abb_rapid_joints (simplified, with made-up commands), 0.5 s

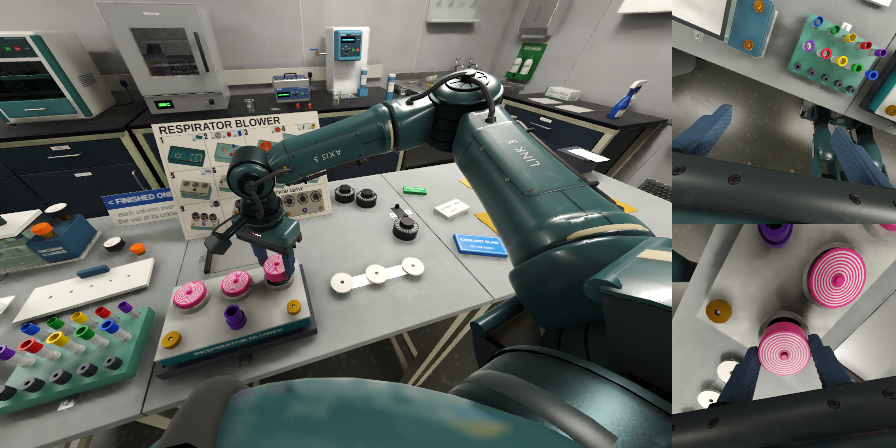R joints 105 23 -107 104 -79 76 126, 420 -53 110, 1 1 -100, 75 66 1, 53. L joints -7 114 18 104 116 -94 20, 373 424 265, 0 0 -100, 0 -100 0, 110. Torso joints 390. Base. Head -26 41. Camera 105 -37 476, 68 -33 -66, -43 -90 0
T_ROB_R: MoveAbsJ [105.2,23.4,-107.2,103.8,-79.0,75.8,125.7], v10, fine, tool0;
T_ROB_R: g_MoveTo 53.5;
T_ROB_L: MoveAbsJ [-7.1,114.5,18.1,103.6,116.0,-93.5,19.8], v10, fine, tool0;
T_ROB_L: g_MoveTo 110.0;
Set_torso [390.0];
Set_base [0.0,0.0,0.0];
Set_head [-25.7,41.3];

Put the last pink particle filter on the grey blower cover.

T_ROB_R: MoveAbsJ [104.2,22.6,-108.1,103.6,-80.4,75.1,126.5], v30, fine, tool0;
T_ROB_R: g_MoveTo 47.5;
